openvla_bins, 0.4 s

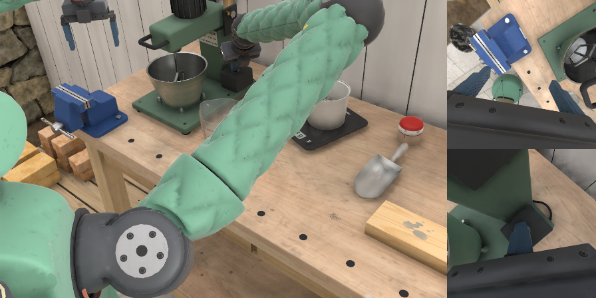R 35 -256 1583, -15 33 93, 95 -23 23, 0. L -352 -288 1398, 7 79 61, 100 -9 0, 110. Camera 873, -7 -79 -61

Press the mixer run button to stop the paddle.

129 128 126 128 128 128 0 128 128 128 128 128 128 255
